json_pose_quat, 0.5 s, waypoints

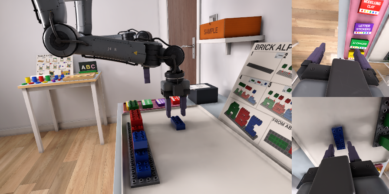R 417 -187 807, 0 0 -100, -99 -13 0, 44. L 319 140 881, 0 0 -100, 0 -100 0, 94. Base. Camera 323 -821 1062, -2 96 -28, 100 0 -7
{"right": {"position": [0.417, -0.187, 0.807], "rotation": [0.000, 0.751, -0.661, 0.001], "gripper": 0.044}, "left": {"position": [0.319, 0.140, 0.881], "rotation": [0.000, -1.000, 0.000, 0.000], "gripper": 0.094}, "base": [0.000, 0.000, 0.000]}

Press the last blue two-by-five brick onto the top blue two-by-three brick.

{"right": {"position": [0.418, -0.188, 0.794], "rotation": [-0.001, 0.750, -0.661, 0.002]}, "left": {"position": [0.320, 0.140, 0.881]}}
